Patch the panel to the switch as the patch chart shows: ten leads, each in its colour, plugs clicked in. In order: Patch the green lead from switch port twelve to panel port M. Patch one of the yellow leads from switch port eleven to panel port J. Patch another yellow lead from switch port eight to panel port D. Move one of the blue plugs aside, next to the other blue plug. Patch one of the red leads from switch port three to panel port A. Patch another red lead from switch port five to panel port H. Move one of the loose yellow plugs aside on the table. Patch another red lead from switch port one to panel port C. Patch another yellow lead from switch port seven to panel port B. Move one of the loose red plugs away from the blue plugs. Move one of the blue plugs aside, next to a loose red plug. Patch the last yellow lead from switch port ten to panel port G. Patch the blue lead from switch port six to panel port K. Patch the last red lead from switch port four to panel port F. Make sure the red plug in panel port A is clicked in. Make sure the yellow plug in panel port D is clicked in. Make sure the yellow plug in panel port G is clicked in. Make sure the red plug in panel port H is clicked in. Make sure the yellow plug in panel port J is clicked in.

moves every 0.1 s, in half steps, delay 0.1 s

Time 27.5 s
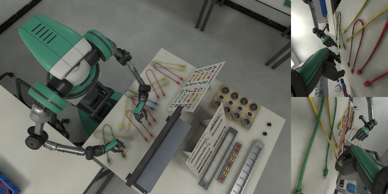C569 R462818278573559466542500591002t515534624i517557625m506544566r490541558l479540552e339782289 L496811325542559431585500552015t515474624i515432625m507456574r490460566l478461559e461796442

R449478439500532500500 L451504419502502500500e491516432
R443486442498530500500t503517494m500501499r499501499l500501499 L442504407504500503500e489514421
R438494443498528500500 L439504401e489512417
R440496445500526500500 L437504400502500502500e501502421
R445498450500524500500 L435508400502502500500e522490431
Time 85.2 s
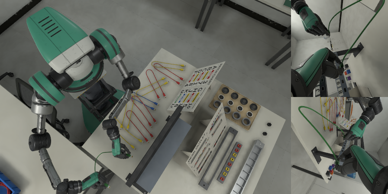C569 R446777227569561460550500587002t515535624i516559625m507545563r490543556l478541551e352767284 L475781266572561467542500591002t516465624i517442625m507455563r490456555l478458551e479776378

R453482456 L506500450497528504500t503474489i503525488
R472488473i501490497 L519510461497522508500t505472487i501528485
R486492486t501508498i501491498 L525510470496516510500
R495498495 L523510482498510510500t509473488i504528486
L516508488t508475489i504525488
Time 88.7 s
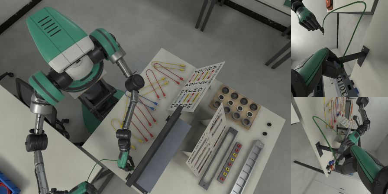C569 R435773217569559459551500586002t515535625i516559626m507545563r490543556l478541551e351763282 L481782250557566452568494573002t517465624i516441625m507455563r490456556l478458551e485759371

L505500497t500480492i504520491
Lt500477491i504523490
Lt501474489i505525488
Lt500472487i503528486
hold
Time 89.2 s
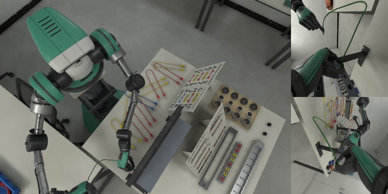C569 R435773217569559459551500586002t515535625i516559626m507545563r490543556l478541551e351763282 L482782250557566452568494573001t517465624i516442625m507455563r490456555l478458551e486758371

hold
hold
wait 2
L504502499
L509502497t500469485i506532483
Rt502509497 L513504494i506533482
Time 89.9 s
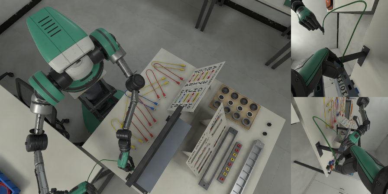C569 R435773217569559459551500586002t515535625i516559626m507545563r490543556l478541551e351763282 L482782250557566452568494573001t517464623i516442625m507455563r490456556l478458551e486758371

L517504493t500468484
L517504493
L521504493
L524504492
L528506490
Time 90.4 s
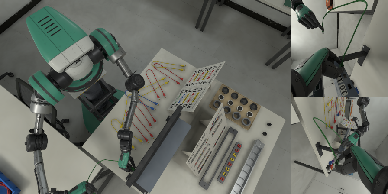C569 R435772217570559459551501586002t516535625i516559626m507545563r490543556l478541551e351763282 L483782249557567452569494573000t517464623i517442625m507455563r490456555l478458551e485758370

L530506491e507486497
L525506494
Lt502469485
hold
L523506494
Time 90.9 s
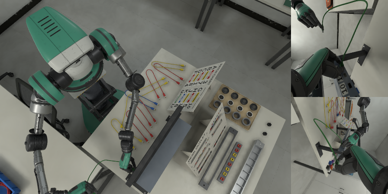C569 R435772217570559459551500586002t516535625i516559626m507545563r490543556l478541551e351763282 L484782248556567451569494572000t518463623i517441625m507455563r490456555l478458551e486756370

hold
hold
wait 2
L517504497
L509502497t500476490i504526488
L504500499t500492497i501509497
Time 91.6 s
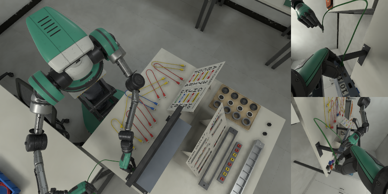C569 R435772217570559459551500586002t516535625i516559626m507545563r490543556l478541551e351763282 L484782248557567451569494572000t519463623i517441625m507455563r490456556l478458551e486756370

L502500500t500501500i500499500
Li500499500
Lt500501500i500499500
Lt500502500i500499500
L500498500t500504500i500498500
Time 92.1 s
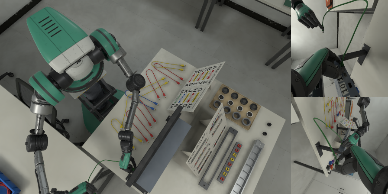C569 R435773217569559459551500586002t516535625i516559626m507545563r490543556l478541551e351763282 L484782248557566452568494573003t519465623i516438626m507455563r490456555l478458551e486756370

R505498505 L495492503i500497499
R514496512 L486486510t499504500
R526492525 L474474520498498498500t498506501i499495500m500501505r500502504l501502503
R537488534500502500500 L465468529496496497500t497505501m500501506r500503506l500501503
R545486544 L460466536492492497500m500500506r500502507l500501504
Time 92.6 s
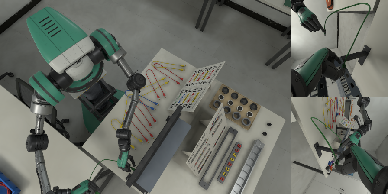C569 R439772220569559459551500586002t516535625i516559626m507545563r490543556l478541551e351764283 L481778251558565452568494573012t518472624i516434625m507456565r490458558l478459552e487756371

R551486547502502502500 L459472540491486494500t498502500m499500506r500501505l500501502
R553484549 L460472548487480492500t499501500m499500505r500501504l501502504
R549482547500502500500 L458468556485478493500m500501504r500500502
R547484548e504502503 L463452563488476498500m500500502r500500502l501501503
R545484548500502498500 L471438566495478503500m500500502
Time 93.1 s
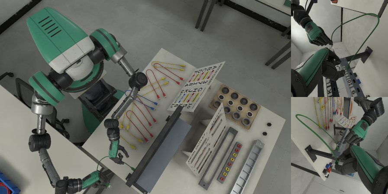C569 R451768231568560458553501585002t516535625i516559626m507545563r490543556l478541551e353766283 L471770263567558454557499582015t516475624i516432625m506457573r490460565l478461558e490761376

R544478550500502498500 L482422570503482507500l500500502
R544480552500504500500t500508498 L494418574506486511500
R546476554 L514418577508492513500
R545476556500504498500 L531426580510500514500
R545472556500504498500t501509497 L553440582509510510500
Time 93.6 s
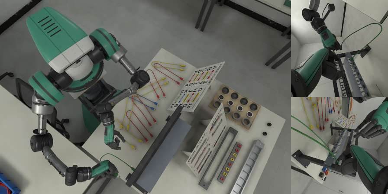C569 R463763244567560456555501584002t515534625i516559626m507545563r490543556l478541551e356766283 L470752281567564463547502588015t516475624i516432625m506457574r490460566l478461560e493759378

R543472556500504498500 L568456580507516507500
R543474546500504500500 L579480576502518500500
R543484532502504500500 L584502571497518493500
R540496513506506503500 L579520560494518487500
R537504498508506503500 L571530546492516487500
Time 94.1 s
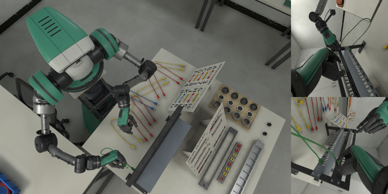C569 R474758254565560454558500581002t515535624i516559626m507545563r490543556l478541551e362766283 L487746299561565455558501581015t516475624i516432625m506457574r490460566l478461560e505760396

R526506492 L554528531492510489500
R515506492504502501500 L533520520495506491500
L514508511
hold
L500500500500500500500
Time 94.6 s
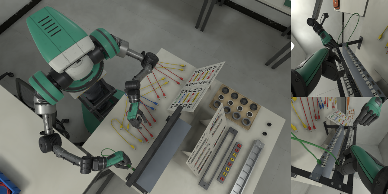C569 R479760253563563454560497580002t515535624i516559626m507545563r490543556l478541551e368766282 L497750305562558448564500577015t516475624i516432625m506457574r490460566l478461560e508765413

hold
hold
hold
R500498498
R503498494504500501500
R508498491506500503500
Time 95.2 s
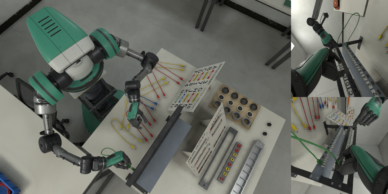C569 R479760253563563454560497580002t515535624i516559626m507545563r490543556l478541551e368766282 L497751305562558448564500577015t516475624i516432625m506457574r490460566l478461560e508765414

R512498488507500505500
R512496488508498503500
R512496490506498503500
R510498491
R509500495
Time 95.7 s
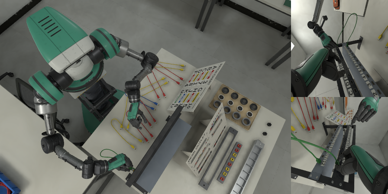C569 R481759250562567458560495580002t515535624i516559626m507545563r490543556l478541551e373764282 L497751305562558448564500577015t516475624i516432625m506457574r490460566l478461560e508765414

R507500495
R507500495t502509497i501490496
Rt502511497i501488496
R503500496500502500500t501513496i501487495
Rt501515495i502485495
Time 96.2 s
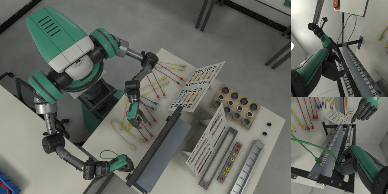C569 R482759250561567459560495580002t516534624i516558625m507545563r490543556l478541551e375763282 L497750305562558448564500577015t516475624i516432625m506457574r490460566l478461560e508765414

R503500496t501517494i503484494
Rt501519494i503482493
hold
hold
R506502491t503527488i505473487
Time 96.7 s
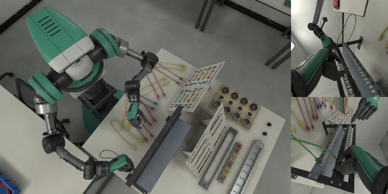C569 R482759250561567458560495580001t516535624i516558625m507545563r490543556l478541551e375763282 L497750305562558448564500577015t516475624i516432625m506457574r490460566l478461560e508765414

R509502485t504534483i507467482
R513502484t504534483i507466481
R513502484t504534483
R513504480
R516504476
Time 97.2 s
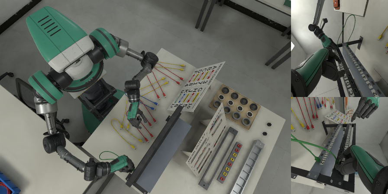C569 R483759248561568459560495580000t517536624i516558625m507545563r490543556l478541551e376762282 L497750305562558448564500577015t516475624i516432625m506457574r490460566l478461560e508765414

R518506475
R516504474
hold
R516506474
hold
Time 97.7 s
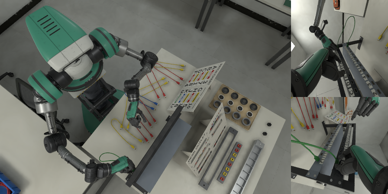C569 R484759248561568460559495581000t517537624i517558625m507545563r490543556l478541551e378761282 L496750306562558448564500577015t516475624i516432625m506457574r490460566l478461560e508765414

hold
R516506474498504498500
hold
hold
R511504484
R506502491t502527488i504473487
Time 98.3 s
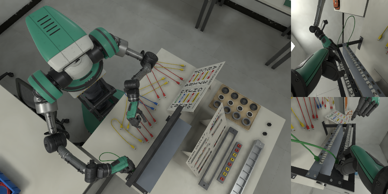C569 R484759248562568460559495581000t517537624i517558625m507545563r490543556l478541551e378761281 L496750306562558448564500577015t516475624i516432625m506457574r490460566l478461560e508765414

R503502494t501509497i501490497
R500500498t501500500i500501500
Rt501499500i501501500
R502500498t500499500i500502500
Rt500498500i500502500
R500498498t499494500i499505500m500500502r500499501l500499501
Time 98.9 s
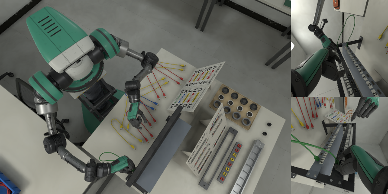C569 R484759248561567458560495580004t517534624i517561626m507545563r490543556l478541551e377762281 L497750305562558448564500577015t516475624i516432625m506457574r490460566l478461560e508765413

R493492503i498506500m500499505r500497503l500499504 L506510501500502500500
R487484508t499497500i498505500m500500506r500498506l500499503 L512526504500504500500
R475476518t499495500i498506500m499500506l501498503 L523552508500508500500
R466470521498500500500i499502500m499500502r500500503l501499504 L530576513500512500500
R465478516494500497500t499497500m499500502r500500502l501499504 L536598514498514500500
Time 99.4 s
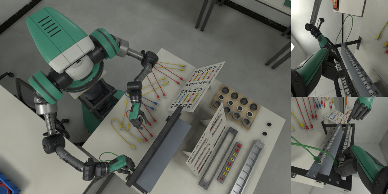C569 R482756249561567458560495580012t516528624i515567626m507544569r490540561l478540555e374762281 L499756305561558446566500575015t516475624i516432625m506457574r490460566l478461560e508766418

R470490509490500496500m500500502r500500502 L536610514498512498500
R475500504488500496500r500500502l500500502 L531618509497508495500
R479504505489498494500m500500502r500500502 L521618506495506493500
R489506514489498492500m500500502r500500502l500500501 L513608504493502493500
R496504524489498490500 L510588504493502495500
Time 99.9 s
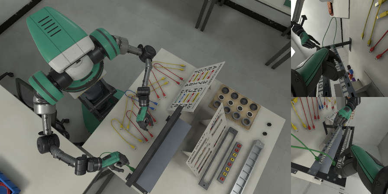C569 R475754252564562453560499580016t515525624i515569626m506544572r490540564l479539559e366764281 L507783308557556440572500569015t516475624i516432625m506457574r490460566l478461560e504772433

R505502531491496490500m500500502 L506558503
R507502530493496491500 L504532503498500498500
R506500523495496493500
R504500515
hold
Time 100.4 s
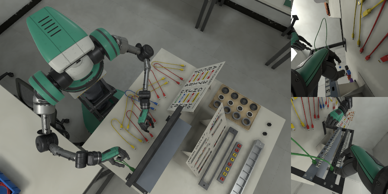C569 R475754258569553451558500582016t515525624i515569626m506544574r490540566l479539559e362768284 L508796308558552438573500569015t516475624i516432625m506457574r490460566l478461560e500776437

hold
L500500500
hold
hold
B499502499
B496509495
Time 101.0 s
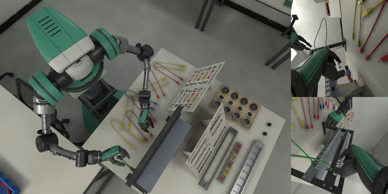C569 R476754259570553451557500582016t515525624i515569626m506544574r490540566l479539559e362768284 L508796308558552438573500569015t516475624i516432625m506457574r490460566l478461560e500776437

B492519490
R503498507498500500500 B488529484
B485537480
B483544476
B481549473
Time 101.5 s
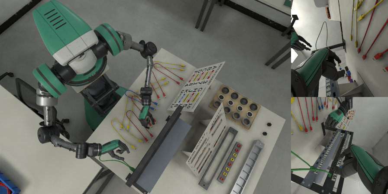C569 R475754268567552448561500579016t515525624i515569626m506544574r490540566l479539559e362768295 L509796315555552435576500565015t516475624i516432625m506457574r490460566l478461560e506776443

B480551472
B480550472
B482547474
B484542477
B486534482
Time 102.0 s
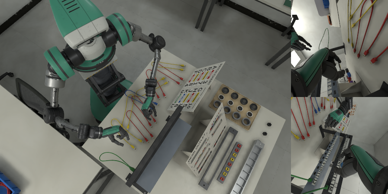C569 R474754285562552442568501573016t515525624i515569626m506544574r490540566l479539559e364768323 L513796329549552430582500558015t516475624i516432625m506457574r490460566l478461560e522776456

B490525486
B494515492
hold
hold
hold
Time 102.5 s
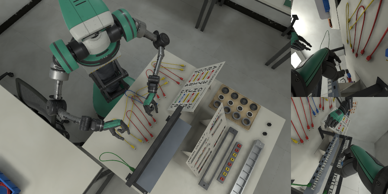C569 R474754291560552439571501571016t515525624i515569626m506544574r490540566l479539559e366768335 L514796334547552428584501555015t516475624i516432625m506457574r490460566l478461560e529776462

hold
hold
R501504506 L500510502
R503512509502498502500 L498524500500498500500
R504526515505496505500 L494550499500494500500
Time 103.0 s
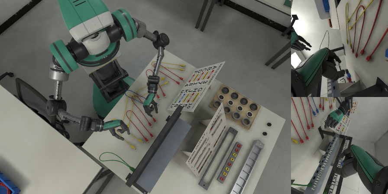C569 R474755291560552440571501571016t515525624i515569626m506544574r490540566l479539559e366768335 L514797334547552428584500555015t516475624i516432625m506457574r490460566l478461560e529776462

R508536524509494508500 L490568498500490500500
R511552534510492512500 L482582499500484500500
R512564538512490514500 L474582498500478500500
R511576532510490512500 L468568497500474500500
R507584521509490510500 L466548496500474502500
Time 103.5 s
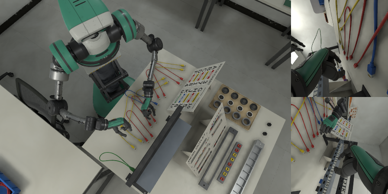C569 R476767298559562448566501575016t515525624i515569626m506544574r490540566l479539559e367770336 L510815333555552435576501565015t516475624i516432625m506457574r490460566l478461560e518787462

R502592502505492505500 L472524497502478502500
R498600489502494500500 L478510498504482503500
R496606475498496498500 L484498497504486503500
R493608468497496495500 L488494498503488505500
R493610466495494495500 L490490498501490504500
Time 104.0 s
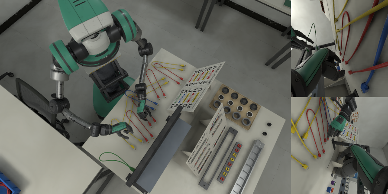C569 R476792297560564453561500579016t515525624i515569626m506544574r490540566l479539559e366777341 L505820333563555446565501576015t516475624i516432625m506457574r490460566l478461560e501798460

R493608468495494493500 L488492498503490505500
R493598470495496495500 L488494500504490503500e467512489
R494584475497498495500 L492494499504492503500
R495560483496498497500 L494496499502494502500
R498538489 L496496499
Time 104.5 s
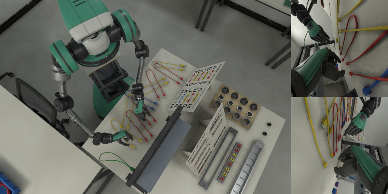C569 R475816290565560454558500581016t515525624i515569626m506544574r490540566l479539559e370783346 L502818333566558452559501581015t516475624i516432625m506457574r490460566l478461560e495800457

hold
hold
R498498500500500500500
R498500500
hold
